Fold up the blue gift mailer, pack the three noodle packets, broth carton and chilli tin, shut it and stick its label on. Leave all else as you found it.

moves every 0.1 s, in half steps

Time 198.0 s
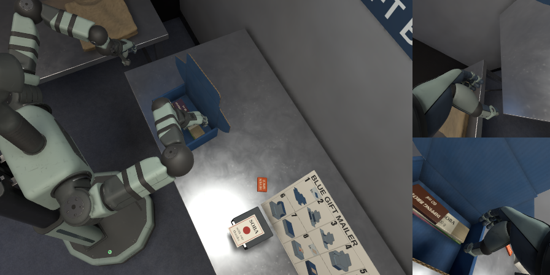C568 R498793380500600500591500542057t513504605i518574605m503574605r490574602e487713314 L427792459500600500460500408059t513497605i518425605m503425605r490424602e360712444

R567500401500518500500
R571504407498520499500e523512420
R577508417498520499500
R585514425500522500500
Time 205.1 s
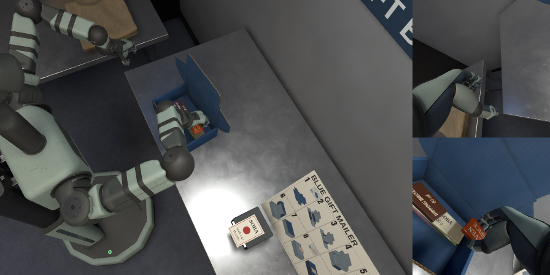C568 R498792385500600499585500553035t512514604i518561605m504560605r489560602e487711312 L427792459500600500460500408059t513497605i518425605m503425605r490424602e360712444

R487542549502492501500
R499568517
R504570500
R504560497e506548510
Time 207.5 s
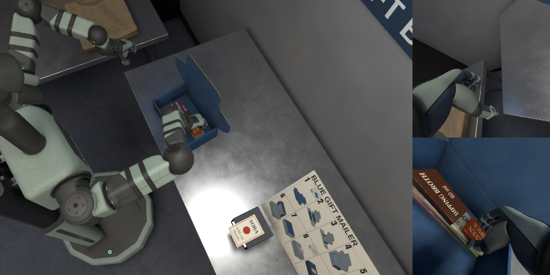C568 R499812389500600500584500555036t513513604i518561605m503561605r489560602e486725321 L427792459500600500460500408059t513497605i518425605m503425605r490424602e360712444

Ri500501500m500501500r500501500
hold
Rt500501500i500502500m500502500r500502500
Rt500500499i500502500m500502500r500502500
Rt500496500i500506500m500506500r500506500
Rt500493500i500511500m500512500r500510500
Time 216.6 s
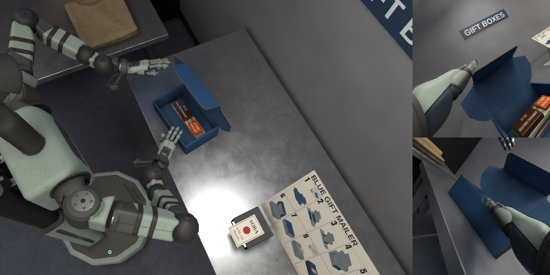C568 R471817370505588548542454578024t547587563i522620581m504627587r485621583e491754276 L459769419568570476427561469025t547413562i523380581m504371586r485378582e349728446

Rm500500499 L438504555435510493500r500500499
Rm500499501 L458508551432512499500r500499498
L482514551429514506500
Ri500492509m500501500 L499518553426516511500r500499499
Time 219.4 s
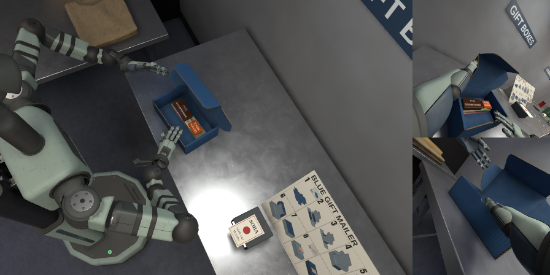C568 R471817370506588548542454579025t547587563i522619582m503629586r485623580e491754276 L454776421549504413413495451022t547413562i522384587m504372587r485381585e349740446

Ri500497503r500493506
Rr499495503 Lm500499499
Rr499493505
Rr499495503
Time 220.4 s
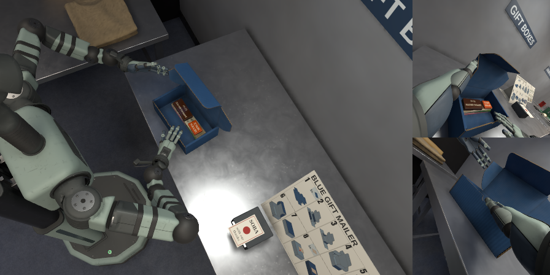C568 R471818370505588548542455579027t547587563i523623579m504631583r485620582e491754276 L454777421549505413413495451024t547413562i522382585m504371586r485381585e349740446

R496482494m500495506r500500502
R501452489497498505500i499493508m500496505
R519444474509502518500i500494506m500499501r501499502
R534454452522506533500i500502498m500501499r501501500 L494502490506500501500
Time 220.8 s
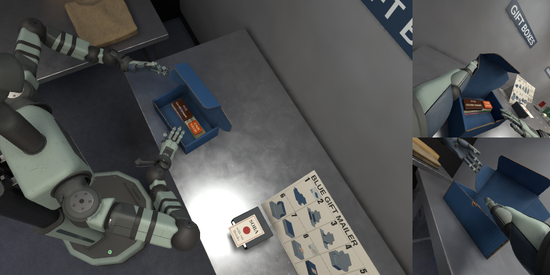C568 R474809366497586551547456577021t547587563i522615587m504627588r485620583e492747269 L454777421549505413413495451024t547413562i522382585m504371586r485381585e349740446

R545462439531506541500i501504495m500502498r500502499 L476524462531496499500
R552466434533506547500i500505495m500502498 L460546435557492496500
R558464439531506550500 L462558426568494497500
R564458449530506552500i500501499r500501499 L475562432572498499500
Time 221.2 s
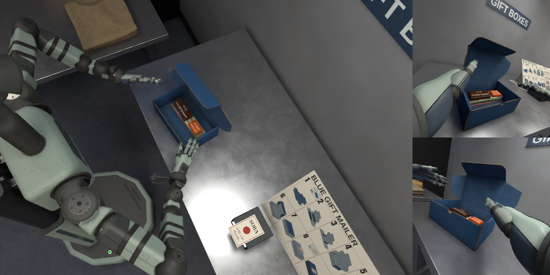C568 R485800353472566570565459564025t547587563i522621581m504629586r485622582e484741249 L448788409553539425416518449024t547413562i522382585m504371586r485381585e344739446

R575448469528504558500r500501498 L496564443572502503500
R587436486525500563500 L511564450573506506500
R597430497522496566500e505492504 L517560455572510508500
R601426502519494567500r500501499e516496523 L518556458574510509500
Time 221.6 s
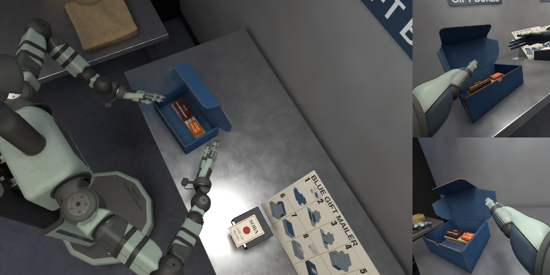C568 R504785350447533578578483560025t547587563i522620581m504629586r485621583e481738244 L450803399548575454412537469024t547413562i522382585m504371586r485381585e354740447

R599430507518494564500r500501499e525504541 L516552461572508508500e577522497
R591438519515494556500 L513548464565508507500e576536490
R556472549510496536500r500502498 L509544477543504503500
R518498578504500515500 L503542490521502501500
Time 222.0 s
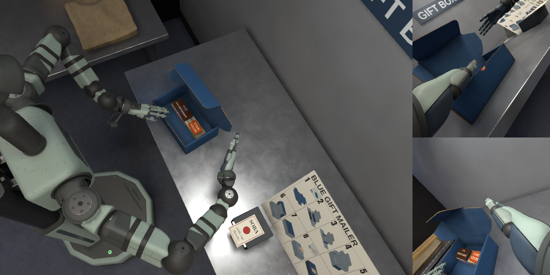C568 R520775357437506577578504563025t547587563i522620581m504629586r485622582e487740255 L453814393543589485410542489024t547413562i522382585m504371586r485381585e369746445

R476506568 L498542499
R444500538 L496538500
R426498502 L492528498i500499498
R420498486 Li500500499r499501500
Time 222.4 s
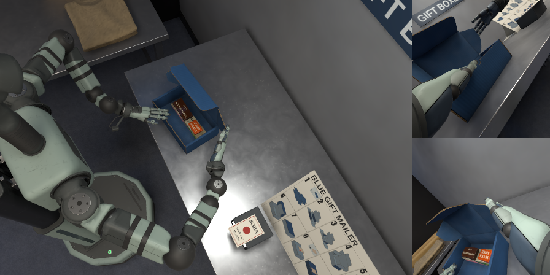C568 R508775363438505579579505561025t547587563i522621581m503629585r484624580e489740258 L454818393545588487411544490025t547413562i522378580m504371586r486376580e371751444

R414498499m500500499r501498502 L494520499r499504504
R414496521r501498502 Li500503503r499504504
R426496544m501500500r501498502 Li500501500r499504504
R441498563m500499501r501499501 Li500503503r499504504
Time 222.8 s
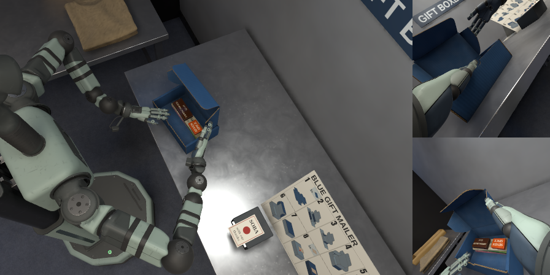C568 R492775369438505579579505562026t547587563i522621581m504631583r485620584e488740256 L454818393546588487411545490025t547413562i523378580m504371586r485376580e371752444

R464500576m500499502r501500499 Li500501500r499505504
R485500577r500502497e522514566 Li500504502r499505504
R495500553m500498503 Li500502500
R498500513500498500500 Li500503501r499504502
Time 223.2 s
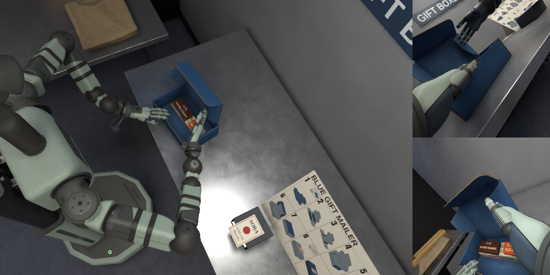C568 R489775382438505578578505562026t547587563i522620581m504630584r485619585e492742267 L454819393545588487411544490027t547413562i523378578m504370584r486379581e371752444

R500498462m500497503 Li500502500r499503501
R504498427 L492506498i500503502m499502503
R525496415 L492476498i500503503m499503504r499501500
R545496424502502501500 L492448503495500502500i500504505r499500500
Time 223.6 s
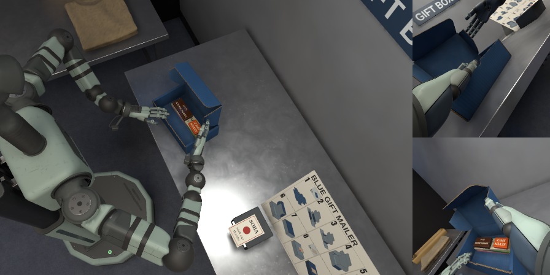C568 R494775366438505578578504562024t547587563i522620581m504627587r485619585e488740256 L453816393544589486410542490025t547413562i523380579m504371585r485381582e371750444

R554490475510516503500m500501499 L485442526478494494500i500502503r500499501
R556484531516532503500 L473454547460488487500i500501503
R558478570520542505500m500501499 L465462563446484483500i500499501m500500499r501500502
R556474582522546506500 L466462570442482481500i500500502
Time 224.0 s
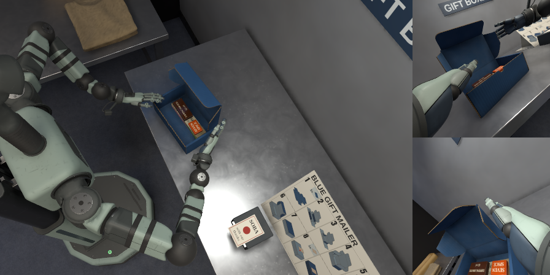C568 R507771374459492591591500541025t547587563i522620581m504628586r485619585e490743260 L448805404554576465416544468024t547413562i523380581m503372586r485380583e355744446

R534484554516530503500 L477458567441484480500r500499500
R510494516506512501500 L490454557439486480500i500499500r500499499
L515446543436488481500r500499499
L540440532433490481500
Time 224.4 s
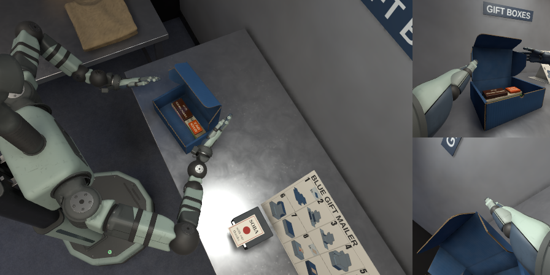C568 R511769379467488594595499533025t547587563i522620581m504628586r485620585e491746268 L449793415568545442427533441025t547413562i523379581m503372585r485379582e345743445

L556436531430492480500i500499499
L560432533428492479500i500499498e541520502
Re498506499 L559432535432492481500e542520500
L563434535437492483500e549520499
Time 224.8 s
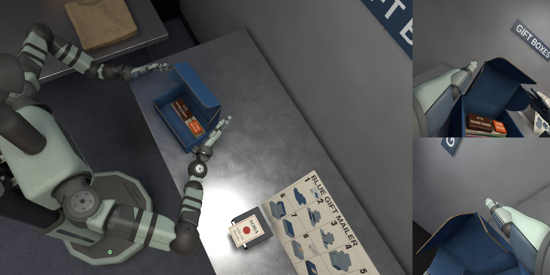C568 R511769379468488594595500533025t547587563i522620581m504628586r485620585e491747267 L463777422575500433434508426024t547413562i523380582m503372585r485378582e353746446

L578450531459494489500i500499499
L587464526481496493500
L556482513495498497500
L516494503i500499498
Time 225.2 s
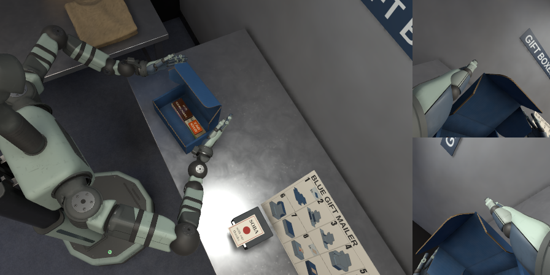C568 R511770379468488594595500533025t547587563i522620581m504628586r485620585e491747267 L477771427575488436435500424025t547413562i523379581m503372585r485378582e365747445

hold
hold
Rr500503497 L498498499i500499499
Li500499499
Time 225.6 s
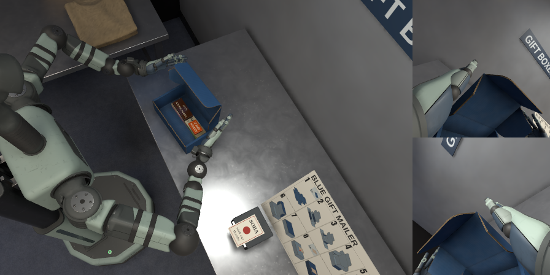C568 R511769379468488594595500533025t547587563i522620581m504628586r485620584e491747267 L477771427576488436435500424024t547413562i523380583m503372585r485378582e365747445

R500500500r500503496
R500498500 Li500498498
Rr500500499
Rr500499501
hold
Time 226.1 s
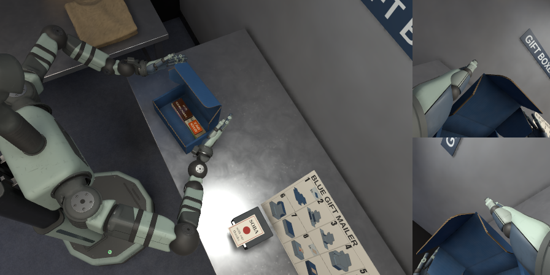C568 R511769379467488594594500533025t547587563i522620581m504628586r485622581e491747267 L477771427576488436435500424025t547413562i523379581m503372585r485378582e365747446

hold
R487496527503514504500 L516498481496486498500
R477494553504526506500 L533494463494470499500
R475496557504528506500 L537494460494468499500
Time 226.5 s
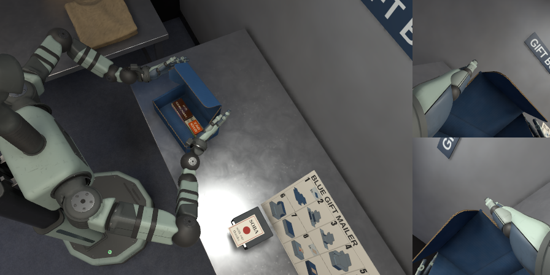C568 R509768386480485597598502521025t547587563i522620581m504628586r485622582e492749273 L482770422584485447447498415025t547413562i523379581m503372585r485378582e370749444

R478496545504524506500 L532496465494472499500
R482496533503520504500 L525496470495478497500
R484496524501514503500 L519498474496486498500
R489498513 L510498485498494499500
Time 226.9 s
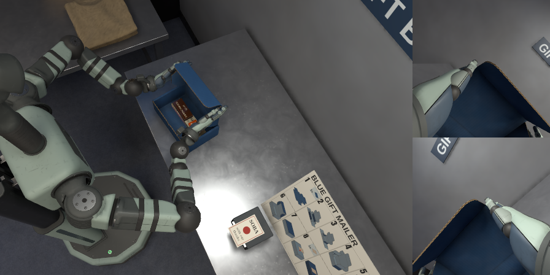C568 R506768393493483598600505508025t547587563i522620581m504628586r486624579e492754284 L487770418591483461460495409025t547413562i523378580m503372585r486376579e379755441

R493498505502502501500 Li500501501
Lr499502503
Rr499497504 Li500501501
R493500501r499496505 L502500492i500501501r498504504
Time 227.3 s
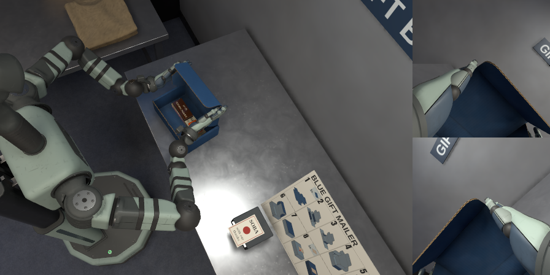C568 R506768393495483598600505506025t547587563i522620581m504629586r486625578e492755285 L487769418591483462461495408025t547413562i523379581m503372585r486375578e380755440

R488504501 L500504487i500501500r498504505
R481508498503496499500r498495506 L493508481502502496500i499502501r498505505
R468512489507496495500r498494507 L481512471502504492500i499501500r498504505
R457516479511496492500r496494507 L469516463503506488500i498502501r498505506
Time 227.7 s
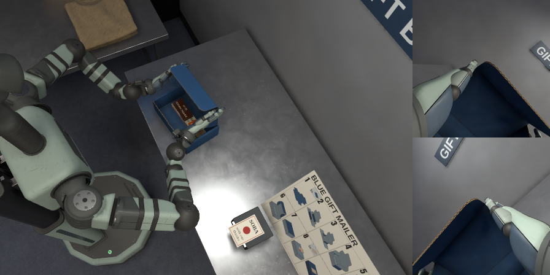C568 R503769391494480598600501506025t547587563i522620581m504629586r488624579e491757285 L484771416590480462461499408025t547413562i524379581m503372585r487377580e380758439

R453522478513496491500r496493508 L464522460505506485500i498501499r497504505
R454526476515494492500r495493508e479550501 L465526461503506484500i497502500r496506506e496550480
R455530474514488493500r495492509e476550484 L464530463502512486500i498501499r495506507e479550483
R457534470512482497500e475546468 L461532466502518487500i498500498e468540489
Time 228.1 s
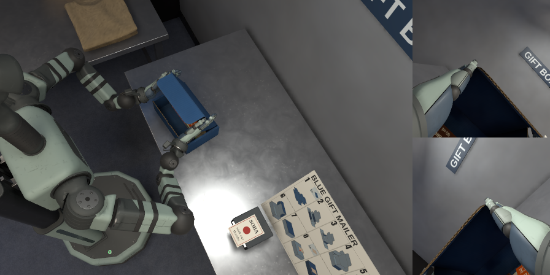C568 R494774384489472595599491509025t547587563i522620581m504629586r490624579e488767284 L475776409587473458459508409024t547413562i522381582m503372585r490375578e378767436

R457534469510478498500r492491509e478534463 L458534471498522490500i500499498r494506508e461530493
R458536471507478499500r491491509e483522470 L460536472497524492500i501500501r494509510e464524496
R462538477505482503500r492492508e485520484 L467536471498520495500i501501502e475520492
R466536484r492492508e483524490 L475534473r493510510e483524490
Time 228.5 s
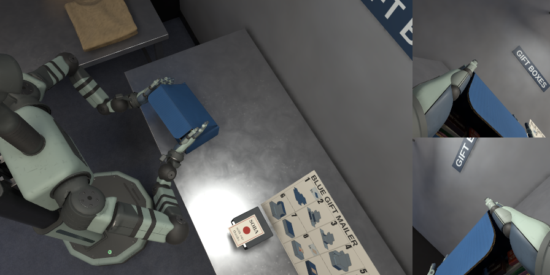C568 R487781377479469593598488518025t547587563i522620581m504629586r488622581e484772277 L466783405581470450451511414024t547413562i522381582m503372585r489376580e370773435

R475524492r492492508e487518494 L486520478i500499500r492509509
R484510501r491492508 Lr492509509
L502500487r492509509
Rr492492508
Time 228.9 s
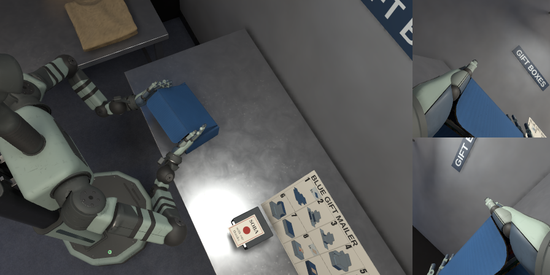C568 R486783376479469593598489518025t547587563i522620581m504629586r485622581e482774276 L464785404581469450451511414025t547413562i522379581m503372585r485377580e368775434

hold
R492502503 L502500492
R503498490 L492496507
R511494472500492500500r495492507 L480492524499510502500r496509509
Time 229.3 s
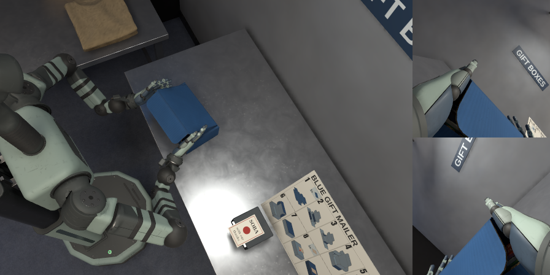C568 R487783374478469593598489519025t547587563i522620581m504629586r481617586e482774274 L463784406580470449449510414025t547413562i522379581m503372585r481383586e367774435

R510500460494490488500r496493506 L475492534507516508500
R505508453489488472500r499496503 L474494541518526518500r500502502
R494518453481484456500r501501499 L477494542529538527500r498500499
R488524450476480440500r505506495 L479492548538546536500r505495495
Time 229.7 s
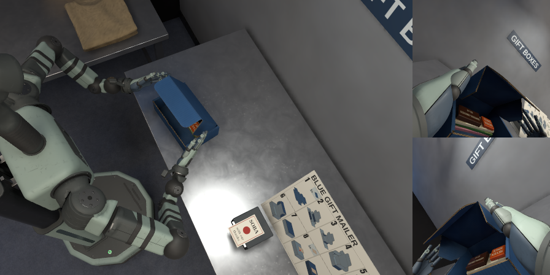C568 R487787365464488592589467531025t547587563i522620581m504629586r479614589e484766266 L458784415569492428430514430025t547413562i522379581m503371585r479386589e357759443

R489526448472478433500r506508493 L484490552542550542500r505493494
R494522448470478433500r505507494 L488488554544550543500r505493494
R498516448469478434500 L491484556544550543500e503420508
R503510448471478435500 L496480556542548542500e536424504
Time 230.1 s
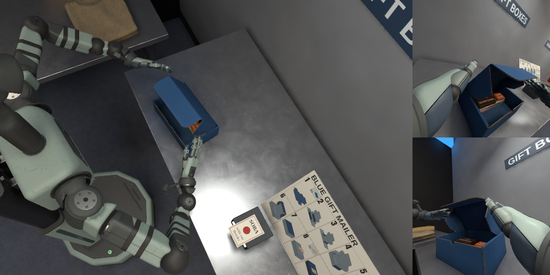C568 R486793353455531584558439554025t547587563i522620581m504629586r485622582e485753255 L455782427535535413407504465025t547413562i522379581m503371585r485379583e352737447

R506504450472478433500r500501498 L501476554543548540500
R509500449470478433500e472440438 L505472555545550541500
R509494449472478433500 L510470553544550543500
R511486450472478433500r500501499 L515466547542548542500
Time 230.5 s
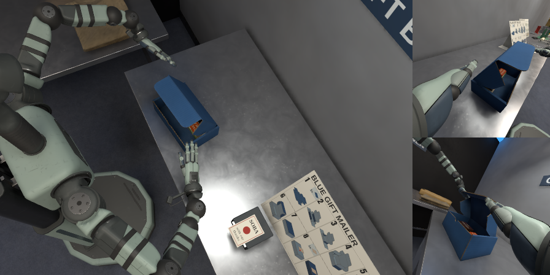C568 R489794342469568567514434574025t547587563i522620581m504629586r485621584e479740242 L456777439488565425402480498025t547413562i522379581m503371585r485378582e371719444

R509480453470478433500r500502498 L525466532540544537500
R507478457470480437500 L532474507533536529500
R504486473481488462500r500502498 L542486463520524518500
R500496491493496488500r500501498 L550500424509510509500
